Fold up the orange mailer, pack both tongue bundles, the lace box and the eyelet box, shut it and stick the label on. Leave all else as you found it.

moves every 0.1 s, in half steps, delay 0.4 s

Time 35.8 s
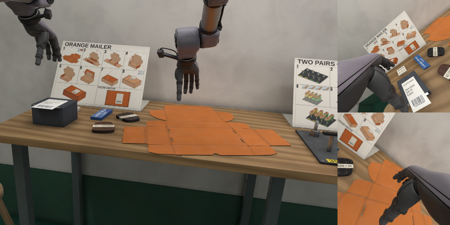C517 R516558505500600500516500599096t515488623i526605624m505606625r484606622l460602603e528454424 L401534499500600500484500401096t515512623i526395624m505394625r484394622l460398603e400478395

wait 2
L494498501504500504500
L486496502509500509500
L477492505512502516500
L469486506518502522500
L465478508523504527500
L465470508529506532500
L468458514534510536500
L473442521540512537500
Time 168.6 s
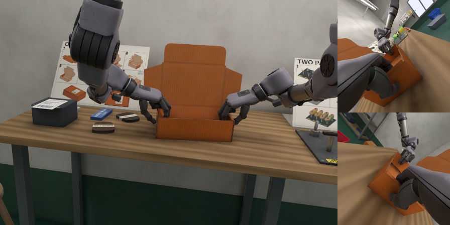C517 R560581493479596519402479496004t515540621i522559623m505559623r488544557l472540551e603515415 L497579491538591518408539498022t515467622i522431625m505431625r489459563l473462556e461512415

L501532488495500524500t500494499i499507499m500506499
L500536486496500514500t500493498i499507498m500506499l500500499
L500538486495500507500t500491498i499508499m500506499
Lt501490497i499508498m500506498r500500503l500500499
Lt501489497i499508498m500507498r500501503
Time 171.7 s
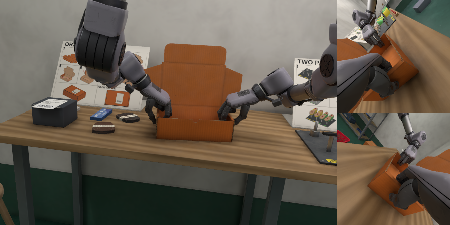C517 R560581493479596519402479496004t515540621i522559623m505559623r488544557l472540551e604515414 L497581492499598520400499498005t516462622i521443623m505443622r488457553l472460551e466514409

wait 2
R501512494496500500500 L499520490496500500500
R502504498500500500500t502514495i500494498m500495497 L498506496500500500500t502485495i500504499m500502499r500500502
R502502498t501504498i500498499m500498499r500500499 L500502498t501495498i500502499m500501499r500500501
Rt500499500i500499500m500499500r500501500 Lt500502500i500501499m500501499r500500499
Rt500498500i500500499m500499500 Lt500502500i500501499m500501499
Rm500500499 Lt500502500i500500499m500500499
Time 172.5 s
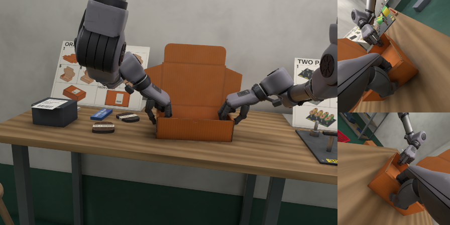C517 R560581493479596519402480495004t515540621i522559623m505559623r488543557l472540551e604515414 L496582492498598521400498498005t516462621i521442623m505442622r488457554l472460551e466514409

Rt500498500i500500499m500500499 Lt500501500i500499500m500499500
Rt500497500i500502500m500502499 Lt500503500i500497500m500497500
Rt500490502i501508501m500508500r500499502l500499502 Lt500510501i501492501m500492501r500500503l500501502
Rt500489503i501511502m500510501r500496505l500499504 Lt500510502i501491502m500491503r500502505l500501504
Rt500490503i501508502m500507502r500498506l500499504 Lt500508502i501493502m500492503r500502509l500501504
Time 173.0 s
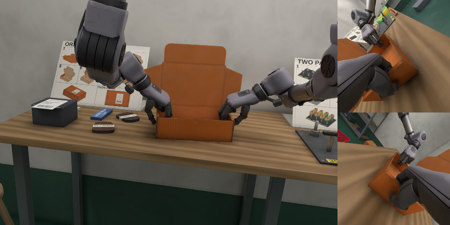C517 R560581493479596519402479496008t515538621i522561623m505562624r488544557l472540551e604515414 L497582491498598521400499498009t515465622i522441623m505441622r488457553l472460551e466514409

Rt500493502i500503501r500497508l500499505 Li500496501r501503512l500501504
Ri500499500r500498509l500499504 Lt500502501i500497501r500501511l500501504
R498500500t500497500i500499500r500498508l500499504 L500502498m500498500r500500510l500501503
R498476500t500498500i500501500m500501500 L500480498t500502500i500498500r500500509l500501502
R500446500t500498500i500501500r500500504 L500448498m500498500r500499508
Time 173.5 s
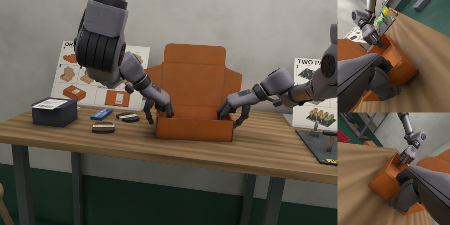C517 R560581493479596519402479496030t515526624i523572625m505571625r488541562l473539555e604515415 L497581492499598521400499498030t515476624i522431625m505431625r488459559l473461555e466514409

R502422500r500501498 L500420500i500499500r500499500
R504410500t500498500i500501500m500501500r500501496 L494410501t500502500i500498500m500498500r500500496
R516414498496506504500t500495500i500505500m500504500 L474428499498496500500t500505500i500495500m500495500r500500495
R531426496491514507500t500492500i501508500m500508500r500500498 L452460496496492500500t500508500i501492500m500492500r500500496
R552440490487520511500t500490500i501509500m500509500r500500499 L428496494494488497500t500510500i501490500m500490500r500500498
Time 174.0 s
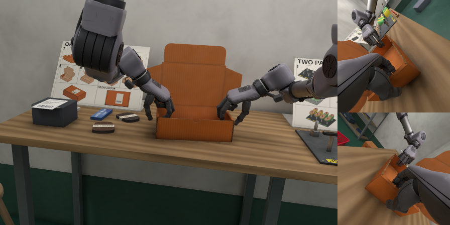C517 R560573493479596519402479496035t515522624i523572625m505572625r489539571l473538559e605515412 L497573491498598521400499497035t515478624i523429625m505428625r489460572l473462559e463513407

R564452487486524515500m500507500 L412522496494484497500t500511500i501489500m500489500
R570458488484526516500 L407532503496484498500t500512500i501489500m500489500
R568462490484526514500 L416534514494482497500t500512500i501489500m500489500
R557468493487524511500i500501500 L439530541492476497500t500512500i501489500m500489500
R541478495491518509500 L464526566490468497500t500511500m500489500
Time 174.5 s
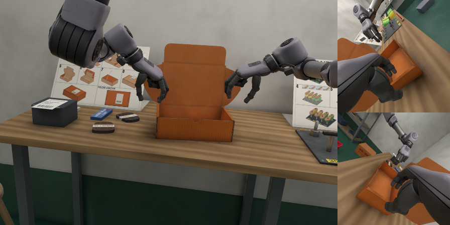C517 R568553491476596515404474508053t515513624i524581625m505581625r489540567l473538559e619512408 L485562491498598518400500491054t515487624i524419625m505418625r489460566l473462559e448508406

R525490497 L482522586490464497500t500510499i501492500m500489500
L489522593490466499500t500508499i501494500m500491500
R500500502 L491520596490466497500
L493518592490466497500i500496499
R500500500 L495516574492472497500
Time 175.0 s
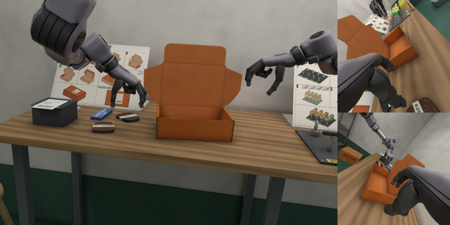C517 R582544488468594510411466529058t515510624i524583625m505583625r489540566l473538559e635505403 L468569501498599510405502469090t515506624i525402625m505401625r489460566l473462559e445506417

L498512554494480499500
L499508530
L501502512500496500500
hold
hold
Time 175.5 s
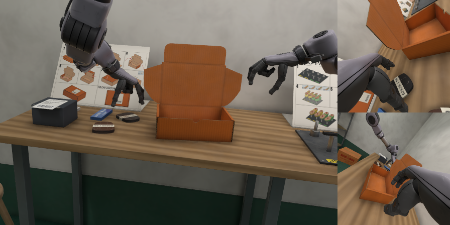C517 R582544489468594511411466530058t515510624i524583625m505583625r489540566l473538559e635505403 L466574523500600501418500443096t515512623i526394624m505394625r489460566l473462559e452505437

hold
hold
hold
R500500502 L500500502
hold
hold
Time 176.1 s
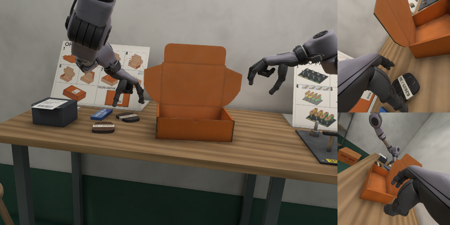C517 R582544488468594511411466530058t515510624i524583625m505583625r489540566l473538559e635505403 L467575525500600500420500441096t515512623i526394624m505394625r489460566l473462559e452505439

hold
L502520502500498500500
L502540504500496500500
L502546504500496500500
L502544502500496500500
L500540502
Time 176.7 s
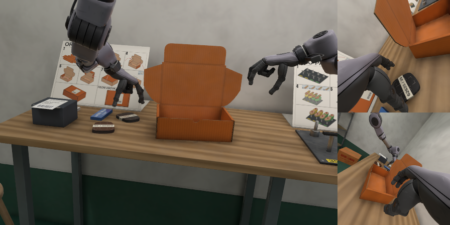C517 R582544489468594511411466530058t515510624i524583625m505583625r489540566l473538559e635505403 L466576526500600500420500440096t515512623i526394624m505394625r489460566l473462559e453504439

L500534500
L500518500
hold
L500502500
Lt500494501i500502500m500502500
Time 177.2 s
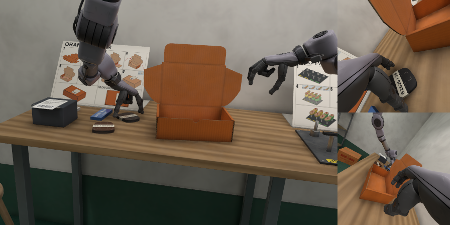C517 R582544489468594511411466530058t515510624i524583625m505583625r489540566l473538559e635505403 L467587526500600500421500438096t515512623i526394624m505394625r489460566l473462559e456503445

Lt500490501i499505501m500505500
Lt500488501i499508501m500509500
Lt500489500i499509500m500510500
Lt500494500i499510500m500511500
Lt500494500i499510500m500511500
Lt500496500i499505500m500505500
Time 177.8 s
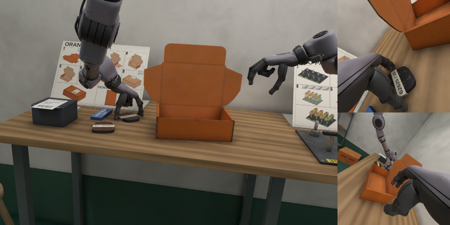C517 R582544489468594511411466530058t515510624i524583625m505583625r489540566l473538559e635505403 L467588526500600500422500438092t515504624i526398625m505397625r489460566l473462559e457503446

Lt500495500i500501500m500500501
Lt500490500i500501500m500501500r500500499
Lt500486500i500504500m500505499r500500497l500500498
Lt501486500i500506501m500507499
Lr500500497l500500497
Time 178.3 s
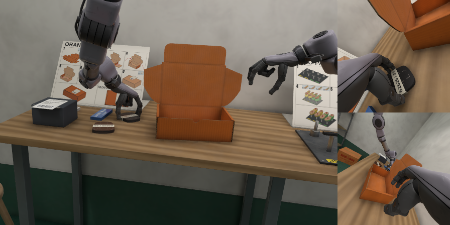C517 R582544489468594511411466530058t515510624i524583625m505583625r489540566l473538559e635505403 L467588526500600500421500438071t515496624i524411625m505409625r489460566l473462559e457503446

Li499507501m500508500r500500497
Ll500500498
Lr500500497l500500498
L500496500
L500472496r500499497l500499498
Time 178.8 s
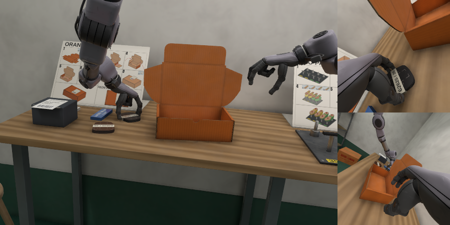C517 R582544489468594511411466530058t515510624i524583625m505583625r489540566l473538559e635505403 L467588526500600500422500438069t515493624i524410626m505408625r489460562l473462556e457503446

L504448486500502500500
L511442455500512500500
L521450422500524500500i500506500r500499498l500499498
L527456403500528500500
L528458401498528500500
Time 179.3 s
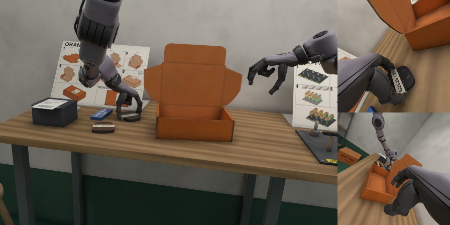C517 R582544489468594511411466530058t515510624i524583625m505583625r489540566l473538559e635505403 L467584526500600500421500438069t515494624i524411626m505409625r488459558l473462554e455505441

L528458401498530498500
L529460403498530498500
L535464409498530498500
L543468424498528498500
L565478463500522498500
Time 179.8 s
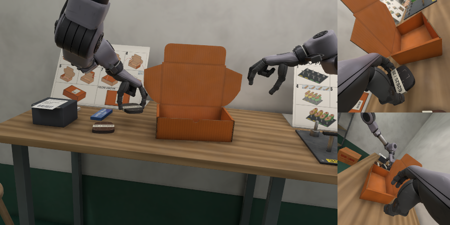C517 R582544489468594510411466530058t515510624i524583625m505583625r489540566l473538559e635505403 L472571504499600500410499456069t515494624i524411626m505409625r488458556l472461551e448508418

L587490496500518500500
L602496522498516500500
R502500500 L607498531498516498500
L607498533500516498500
L603502530500514500500
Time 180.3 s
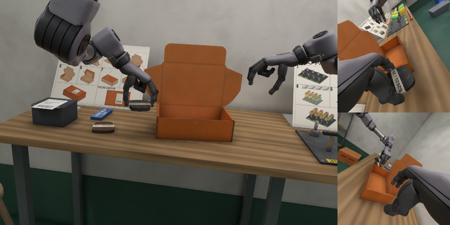C517 R582544489468594510411466530058t515510624i524583625m505583625r489540566l473538559e635505403 L485563487499600501402499478069t515494624i524411626m505409625r488458556l472461551e453510408

L597506527500514500500
L588516524500514500500
L560546517
L531574510500504498500
L510586501
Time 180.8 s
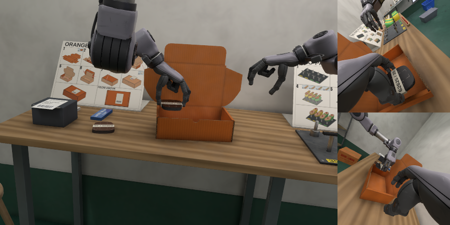C517 R582544489468594511411466530058t515510624i524583625m505583625r489540566l473538559e635505403 L513564494499600500400499492069t515494624i524411626m505409625r488458556l472461551e479515419

L502578502
L500564500
L498544500t500490500i500504500m500505500r500499500l500499500
L498522500t500497500i500501500m500502500
L498508500t500501500i500499500m500499500r500501500l500501500
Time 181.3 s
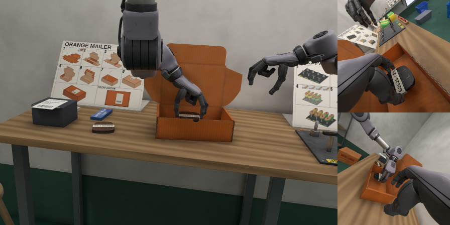C517 R582544489468594511411466530058t515510624i524583625m505583625r489540566l473538559e635505403 L524579497500600500400500499069t515494624i524411626m505409625r488458556l472461551e486514425

Lr500501500l500501500
Lt500501500i500499500m500499500
Li500499500m500499500
Lt500503500i500497500m500497500
Lt500508500i501493500m500494500r500501503l500501502
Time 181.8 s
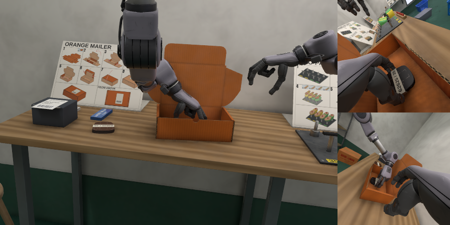C517 R582544489468594511411466530058t515510624i524583625m505583625r489540566l473538559e635505403 L524587497500600500400500498072t515495624i524410626m505408626r488458556l472461551e486514427

Lt500509500i501493500m500494500r500501505l500501505
Lt500506500i500496500m500497500r500502506
Lr500501506l500501505
Lm500501500r500500505
Ll500500503
hold
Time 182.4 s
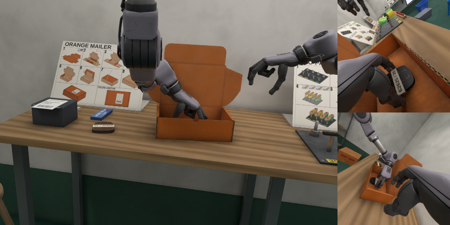C517 R582544489468594511411466530058t515510624i524583625m505583625r489540566l473538559e635505403 L524587497500600500400500498087t515504624i525402626m505401626r489459560l473462555e486514426

Lr500500501
L500494500
L500470500
L500442500
L500418502
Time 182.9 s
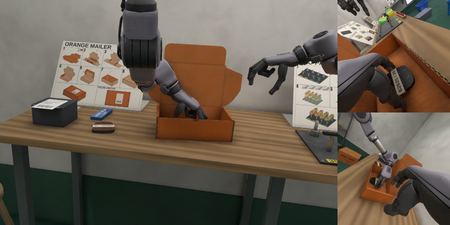C517 R582544489468594511411466530058t515510624i524583625m505583625r489540566l473538559e635505403 L524587497500600500400500498088t515505624i525402626m505402626r489460566l473462559e486514426

L496408500t500502500i500498500m500498500
L476422499498498500500t500505499i500496500m500494500
L452442498t501507499i501495499m500492500
L426468497500496500500i501495499
L406488495500496500500
